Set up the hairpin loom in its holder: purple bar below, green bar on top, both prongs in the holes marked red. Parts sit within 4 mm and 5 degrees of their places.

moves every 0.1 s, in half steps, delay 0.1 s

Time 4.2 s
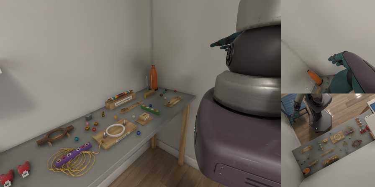C523 R587511409431527567569495572096t515488623i521606624m504606625r487607622l472604602e566426333

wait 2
Ri501500500r500489501l500498501
Ri502500500m501500500r500458494l502476507
Ri502500500m502500500r502437467l506446496
Rm502500500r503450448l507439468
Rl505462455
Rl501489465
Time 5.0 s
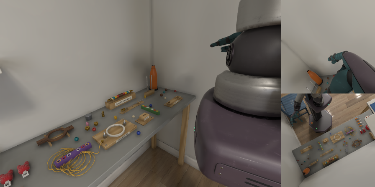C523 R587511409431527567569495572096t515488623i523606624m506606625r490540580l478541586e566426333

Rl500500486
Rt500501500i500499500m500499500r500500495l500501494
R486506504501496498500t500512501i500485501m500488500
R464516511499492496500
R435528522499486491500t500514501i501487500m500488500
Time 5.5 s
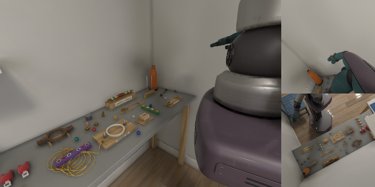C523 R586511409431527567568494573088t515495624i523596626m506599625r490540567l478539560e566426334

R411536530500480489500t500512500i501489500m500488500
R393544534500476487500t500513500i500488500m500488500
R383550537498474487500t500513500i500488500m500488500
R377554535499472485500t500512500i500489500m500488500
R373554530499472485500t500510500i500495500m500489500
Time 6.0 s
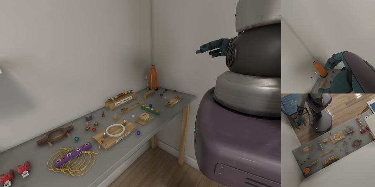C523 R567520416424534556556490582050t515514624i524577625m506581625r490540566l478539560e565428343

R372556521500470483500t500502500i500496500m500495500
R371556510500470483500t500502500m500496500
R374558498500468483500i500498500l500500499
R375560488500468483500t500508499i499496500m500495499r500501498l500500498
R377560476500468483500t500503499i500498499m500498499r500501499l501500500
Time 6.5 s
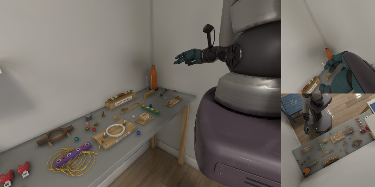C523 R540532418418543538535485592035t515521624i524571625m506571625r490540566l478539560e559433355

R379560464500468483500t499500500i500501500m500501500
R382560454500468483500t500497500r500500501l500500501
R385560447498468482500
R387560441498468482500
R388560439500466483500
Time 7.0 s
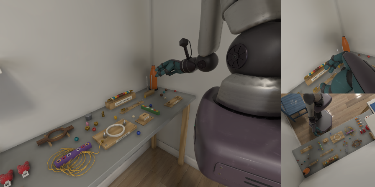C523 R515545410418554519511482598034t515522624i524571625m506571625r490540566l478539560e550439364

R388560437500466483500
R390560438500468483500
R388560437498468482500
R388560437500468483500
R388560437500468483500
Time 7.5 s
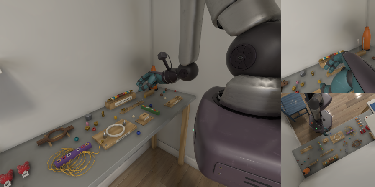C523 R492558396423564500486483598035t515522624i524571625m506571625r490540566l478539560e536446369

R388560437500468483500
R388558437500468483500
R388558437500468483500
R388558437500468483500
R388560437500468483500
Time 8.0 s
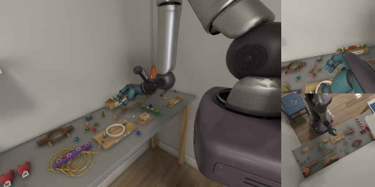C523 R469571383433573483462487591035t515522624i524571625m506571625r490540566l478539560e520453369

R387560437498468482500
R387560437498468480500
R387558437500468483500
R388558439500468483500
R393558441500470483500
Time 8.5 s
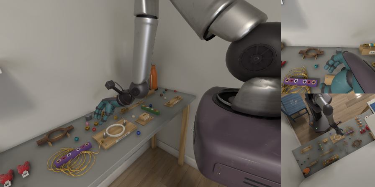C523 R446584370449580468440494580035t515522624i524571625m506571625r490540566l478539560e506462365

R402556446499472485500
R425556454500478489500
R450554468500486494500
R475542481
R490524492
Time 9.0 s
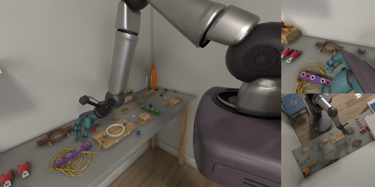C523 R429596360462584460428500569035t515522624i524571625m506571625r490540566l478539560e496472363

hold
hold
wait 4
R503496499
hold
hold
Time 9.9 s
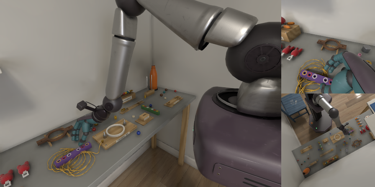C523 R428598359463584460428500569035t515522624i524571625m506571625r490540566l478539560e496473363

hold
R502502501
R495520502
R486540504e474540495
R477554498e467554492
R475558491e464558487
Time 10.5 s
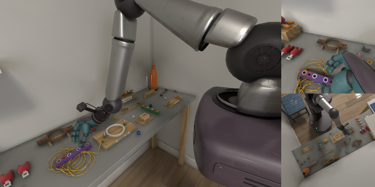C523 R427602360463584460428500569035t515522624i524571625m506571625r490540566l478539560e493478362

R478554484502502501500e468556489
R481546483e471548486
R488530487e481532489
R494516492e488518492
R501504498500500500500e495506496
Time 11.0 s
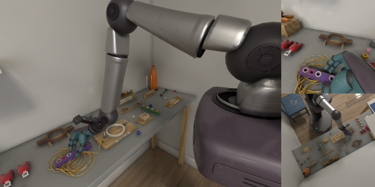C523 R422612357462584461428500569035t515522624i524571625m506571625r490540566l478539560e488486360

hold
hold
hold
Rt500504500i500495500m500495500
hold
Ri500495500m500495500
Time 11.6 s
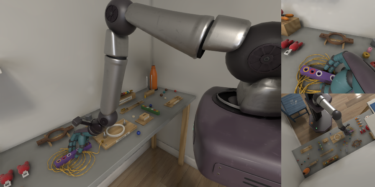C523 R422613357462584461428500569030t515524624i524569625m506569625r490540566l478539560e487486360

Rt500503500i500495500m500495500
Rt500503500i500495500m500495500
Ri500495500m500495500
Rt500503501i500495500m500495500
Rt500503501i500495500m500495500
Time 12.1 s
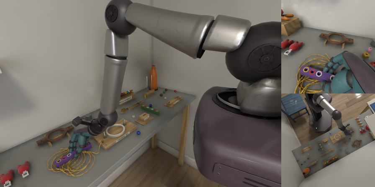C523 R422612357462584461428500569018t515528624i524561626m506561626r490540566l478539560e487486360

Rt499500500i500498500m500499500
Rt500507498i499497499m500497499r500500499l501500499
Rt501514496i499494498m500495497r500500497l501500497
Rt502519494i499492497m500492496
R503484499500502500500t502517495r500500497l501500497
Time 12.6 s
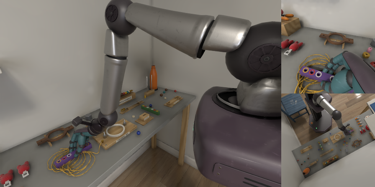C523 R422612357462584461428500569016t515529624i524559626m506560625r490540564l479539558e487486360

R503458499500506500500t502518495i498490497m499491496r500500497l501500497
R508428503500512500500
R518406510502522501500r500500497l500500498
R533408520502532501500r500500497l500500498
R551426531504540501500
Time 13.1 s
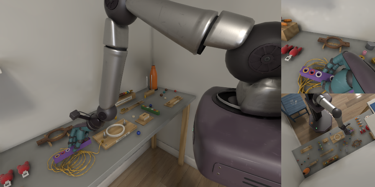C523 R423601358459584465434500575015t515529624i524559626m506559625r491540560l479539554e490473354

R564452540504546499500r499501498l500501498
R573472547504548499500
R574482547503550499500
R576488548503550499500r500501499l500501499
R576488550504550499500
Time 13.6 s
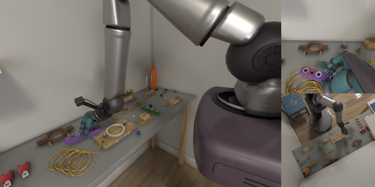C523 R436593367450585481462498592015t515529624i524559626m506559625r490541558l479540552e491465345

R576488548504550499500
R576488550504550499500r500501499l500501499
R574488547504550499500
R576490548503550499500
R574490547503550499500
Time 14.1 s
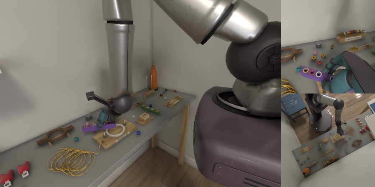C523 R451591378448585502497495600015t515529624i524559626m506559625r490542556l478542551e490463340

R574490549503550499500
R572490549504550499500
R572492549504550499500e495500483
R573494547503552499500
R570494548503552497500
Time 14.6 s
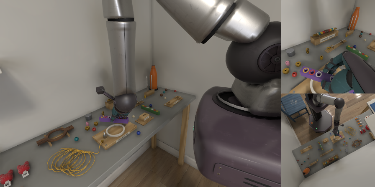C523 R466589388452585522532493595015t515529624i524559626m506559625r490542556l478542551e490462338

R570494548503550497500
R570496548503550497500
R570498548501550498500
R570500548501550498500
R570500548501550498500
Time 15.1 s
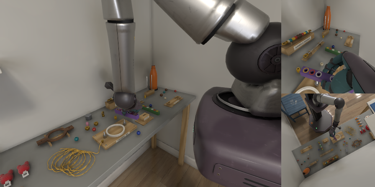C523 R481588399465585539563491577015t515529624i524559626m506559625r490542556l478542551e490463340

R569502550501550496500
R569502550501550496500
R569504550501550496500
R567504549501550496500
R567506549501552496500
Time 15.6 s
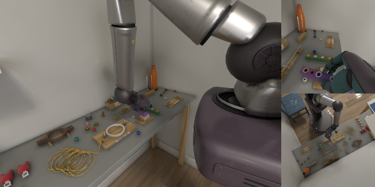C523 R495589410483585549586489550015t515529624i524559626m506559625r490542556l478542551e493465349

R567506549501552498500
R567508549501550498500
R567508549501550498500t501518494m500492497r500501500
R567510549499550496500
R567510549499550496500
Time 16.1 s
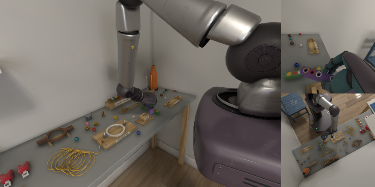C523 R509590420503585552598487516015t515529624i524559626m506559626r490543556l478542551e497470362

R565510550499550496500
R565512550499550497500
R567512551499550497500
R567512551501550498500
R567510551501550496500
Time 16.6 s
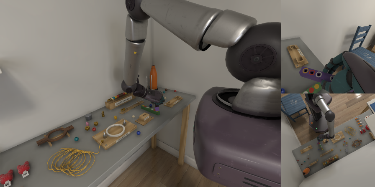C523 R524593430523585547597484481015t515530624i524559626m506560626r490543556l478542551e505478376

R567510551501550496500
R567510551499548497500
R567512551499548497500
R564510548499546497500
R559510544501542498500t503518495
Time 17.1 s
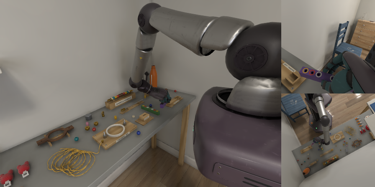C523 R538595441540585535584482448015t514530624i524559626m506560626r490543556l478542551e514489388

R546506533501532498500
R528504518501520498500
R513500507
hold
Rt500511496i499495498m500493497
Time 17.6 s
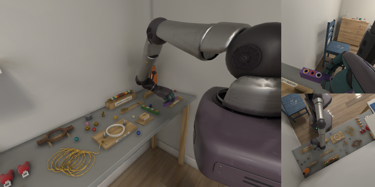C523 R545597446547584527573481434000t517542621i522552624m506553623r490543556l478542551e519496392

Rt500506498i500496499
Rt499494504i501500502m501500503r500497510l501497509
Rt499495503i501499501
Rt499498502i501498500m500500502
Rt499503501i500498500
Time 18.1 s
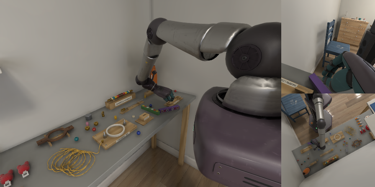C523 R545597446547584527573481434000t515538624i524552625m507551625r490540565l479539558e519496392

Rm500499500
Rt500504500
R503500499497504508500t500501500i500502500m500502500
R502502501493512519500t500491501i502513502m500511501e547496523
R503504503489520530500t500483500i502520501m501519500e575494533
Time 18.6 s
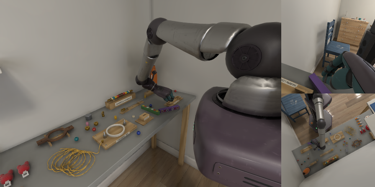C523 R545597446546585526572481433000t515541625i524552626m506553626r490540566l479539559e521496393

R505506504487524536500t500481499i500516500m500516499e591496536
R505504504487524538500i499512499m500512499e596500534
R506506502485524537500i499505499
R506506502484524539500e594516527
R506506502484524539500
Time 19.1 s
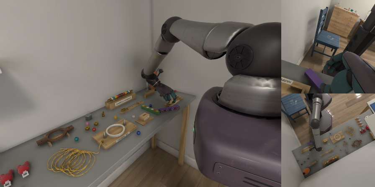C523 R545599446527596511564491423037t515521624i524573626m507573625r490540566l479539559e540496400

R506508502486526540500e593528520
R506508502487526538500e590534515
R508508503487526538500e585538511
R508508503487524538500e573542509
R506510500487524538500e568544505
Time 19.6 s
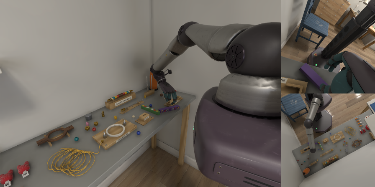C523 R545601447501600498550498413038t515520624i524573626m507573625r490540566l479539559e558502403

R506510500485524537500e565556502
R506510500485524537500e564560499
R506510500485524537500e555562494
R506508500489520530500
R504504499493512519500
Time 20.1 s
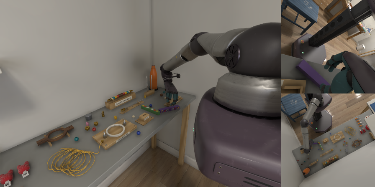C523 R545603447474596490535500406038t515520624i524573626m507573625r490540566l479539559e570513403

hold
hold
hold
R499502496
R498520495
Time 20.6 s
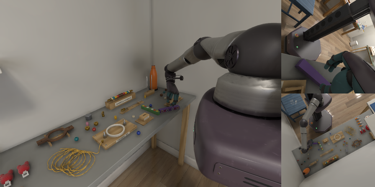C523 R545604447468594489531500405038t515520624i524573626m507573625r490540566l479539559e571515403

R498540495
R497552497
R499550497
R501534498
hold
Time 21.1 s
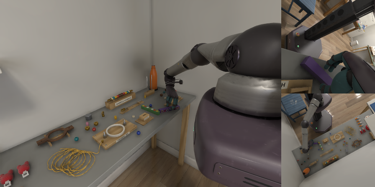C523 R545613447468594489531500405038t515520624i524573626m507573625r490540566l479539559e568523402

R501504496
hold
hold
hold
Rt500505500i500494500m500495500
hold
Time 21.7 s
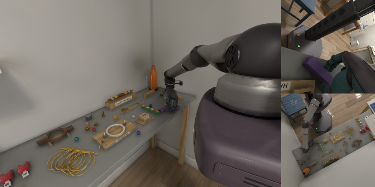C523 R545613447468594489531500405038t515521624i524573626m507573625r490540566l479539559e568523402

Rt500505500i499494500m500495500
Rt500504500i499494500m500495500
Rt500503500i500494500m500495500
Rt500503500i500494499m500495500
Rt500499500i500499499m500495500
